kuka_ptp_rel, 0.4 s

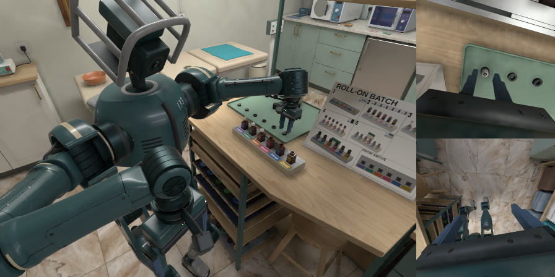R joints 113 53 -91 120 -70 98 -112, 366 -199 232, 0 0 -100, 0 -100 0, 110. L joints 104 16 111 102 80 64 139, 249 585 39, -1 -1 -100, -95 32 0, 34. Torso joints 440. Base. Camera 580 -348 685, -53 60 -60, 77 64 -4

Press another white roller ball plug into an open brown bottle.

L: PTP_REL {A1 -0.83, A2 0.40, A3 1.07, A4 -0.45, A5 0.80, A6 -0.73, A7 -0.12}
